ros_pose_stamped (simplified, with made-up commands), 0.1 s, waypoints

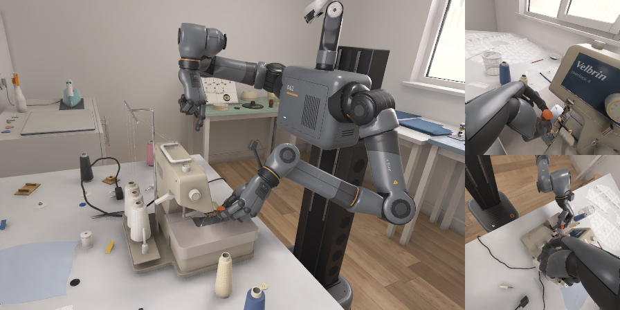R 520 -89 1068, 22 -52 -83, -16 82 -55, 0, tips 35 77 95, 30 110 121, 6 40 65, -13 38 60. L 512 175 864, 53 -50 -69, -56 -81 16, 7, tips 18 -30 123, 25 -62 125, 6 -45 64, -14 -43 56. Base. Camera 849 767 1312, -47 -79 -38, -87 49 6
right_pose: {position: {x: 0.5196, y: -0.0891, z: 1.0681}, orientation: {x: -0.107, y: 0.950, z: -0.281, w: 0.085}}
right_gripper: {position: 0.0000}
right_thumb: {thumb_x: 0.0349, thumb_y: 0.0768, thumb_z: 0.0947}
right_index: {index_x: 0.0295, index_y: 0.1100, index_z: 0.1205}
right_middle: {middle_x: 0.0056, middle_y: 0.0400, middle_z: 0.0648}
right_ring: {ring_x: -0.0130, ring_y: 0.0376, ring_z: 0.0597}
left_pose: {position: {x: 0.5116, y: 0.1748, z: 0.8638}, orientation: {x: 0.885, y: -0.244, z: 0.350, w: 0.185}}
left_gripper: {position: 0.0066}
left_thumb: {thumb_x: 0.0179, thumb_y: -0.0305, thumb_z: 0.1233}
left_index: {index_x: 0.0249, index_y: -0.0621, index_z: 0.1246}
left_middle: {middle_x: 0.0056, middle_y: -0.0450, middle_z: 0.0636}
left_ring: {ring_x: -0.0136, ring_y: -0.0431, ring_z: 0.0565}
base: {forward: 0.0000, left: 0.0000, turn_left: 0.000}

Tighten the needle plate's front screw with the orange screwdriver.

right_pose: {position: {x: 0.5202, y: -0.0888, z: 1.0675}, orientation: {x: -0.107, y: 0.950, z: -0.281, w: 0.084}}
right_gripper: {position: 0.0010}
right_thumb: {thumb_x: 0.0349, thumb_y: 0.0767, thumb_z: 0.0943}
right_index: {index_x: 0.0294, index_y: 0.1096, index_z: 0.1206}
right_middle: {middle_x: 0.0056, middle_y: 0.0399, middle_z: 0.0657}
right_ring: {ring_x: -0.0128, ring_y: 0.0377, ring_z: 0.0596}
left_pose: {position: {x: 0.5132, y: 0.1761, z: 0.8617}, orientation: {x: 0.855, y: -0.336, z: 0.327, w: 0.222}}
left_gripper: {position: 0.0000}
left_thumb: {thumb_x: 0.0193, thumb_y: -0.0430, thumb_z: 0.1200}
left_index: {index_x: 0.0239, index_y: -0.0517, index_z: 0.1215}
left_ring: {ring_x: -0.0135, ring_y: -0.0432, ring_z: 0.0565}
base: {forward: 0.0002, left: 0.0000, turn_left: 0.000}
